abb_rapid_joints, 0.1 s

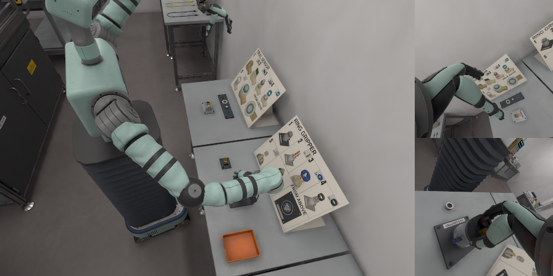R joints 30 59 -30 62 139 -112 -74, 404 -423 114, 1 1 -100, -28 96 0, 51, tips 12 8 104, 18 72 105, 4 73 105. L joints 123 48 -84 93 121 -98 102, 476 38 545, 0 0 -100, -100 0 0, 81, tips 13 10 103, 18 -89 104, 3 -90 105. Torso joints 415. Base. Camera 88 -750 960, 26 57 -78, 92 -39 2
T_ROB_R: MoveAbsJ [30.1,58.9,-30.0,62.5,139.0,-112.4,-73.9], vmax, fine, tool0;
T_ROB_R: g_MoveTo 51.1;
T_ROB_R: Set_thumb [11.9,8.4,104.3];
T_ROB_R: Set_index [17.6,71.6,104.9];
T_ROB_R: Set_middle [3.6,72.6,105.2];
T_ROB_L: MoveAbsJ [122.6,48.3,-83.8,93.1,121.1,-97.7,101.7], vmax, fine, tool0;
T_ROB_L: g_MoveTo 80.6;
T_ROB_L: Set_thumb [12.7,10.3,103.3];
T_ROB_L: Set_index [17.8,-89.0,104.3];
T_ROB_L: Set_middle [3.4,-89.5,105.2];
Set_torso [415.2];
Set_base [0.0,0.0,0.0];

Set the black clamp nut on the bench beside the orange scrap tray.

T_ROB_R: MoveAbsJ [37.2,55.5,-35.3,56.0,142.2,-128.2,-82.0], vmax, fine, tool0;
T_ROB_R: g_MoveTo 36.0;
T_ROB_R: Set_thumb [12.8,23.8,102.5];
T_ROB_R: Set_index [17.1,60.6,104.2];
T_ROB_R: Set_middle [3.9,65.3,104.2];
T_ROB_L: MoveAbsJ [122.7,48.3,-83.8,93.2,121.2,-97.7,101.8], vmax, fine, tool0;
Set_base [0.1,0.1,0.0];
